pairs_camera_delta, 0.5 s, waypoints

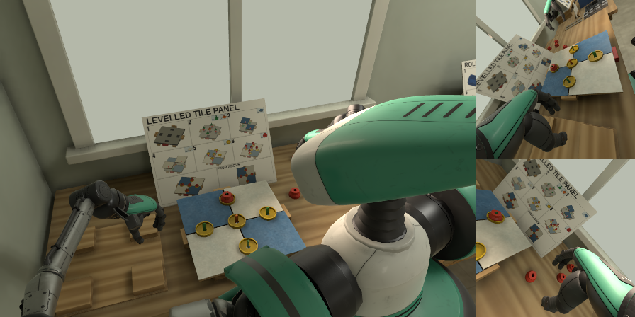R 230 11 1055, 0 80 60, -63 -46 62, 64, tips 15 7 124, 24 86 126, 7 87 125, -10 41 66, -22 39 59. L -229 189 865, -1 80 60, -59 49 -65, 42, tips 15 -18 125, 23 -75 126, 7 -75 125, -10 -40 66, -21 -40 59. Base. Camera 798, 0 -80 -60

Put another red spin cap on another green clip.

R: position x=+3 y=-2 z=+22 rotation rx=+0.0 ry=+2.4 rz=+1.8 grip=-16 thumb thumb_x=+0 thumb_y=+10 thumb_z=+0 index index_x=-1 index_y=-10 index_z=+0 middle middle_x=+0 middle_y=-10 middle_z=+0 ring ring_x=+0 ring_y=+0 ring_z=-1 little little_x=+0 little_y=+0 little_z=+0 | L: position x=+0 y=+0 z=+0 rotation rx=-0.1 ry=+0.0 rz=+0.0 grip=-1 thumb thumb_x=+0 thumb_y=+0 thumb_z=+0 index index_x=+0 index_y=+0 index_z=+0 middle middle_x=+0 middle_y=+0 middle_z=+0 ring ring_x=+0 ring_y=+0 ring_z=+0 little little_x=+0 little_y=+0 little_z=-1 | base forward=+0 left=+0 turn_left=+0.0
